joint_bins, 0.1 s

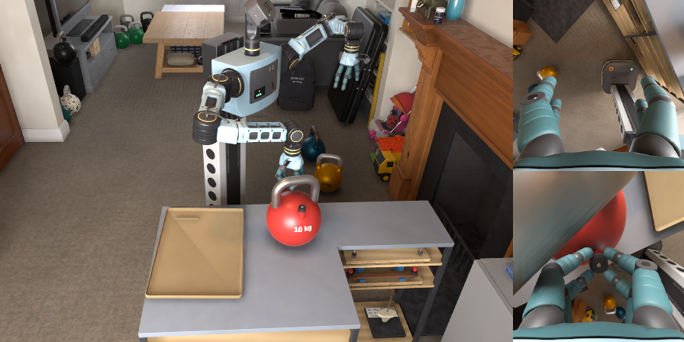R joints 82 64 -91 115 -97 84 40, 428 -255 204, 0 0 -100, -98 -19 0, 14, tips 19 -15 131, 19 15 131, -19 15 131, -19 -15 131. L joints 151 67 -125 120 120 -99 138, 367 272 426, 0 0 -100, 0 -100 0, 112, tips 19 66 131, 19 -66 131, -19 -66 131, -19 66 131. Torso joints 692. Base. Camera 1112 -1416 1158, -49 67 -56, 80 60 2

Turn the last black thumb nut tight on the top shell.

128 128 129 128 128 128 87 31 128 128 128 128 128 128 128 128 128 128 128 128 128 128 128 128 128 128 128 255 128 128 128 128 128 128 128 128 128 128 128 128 128 128 128 128
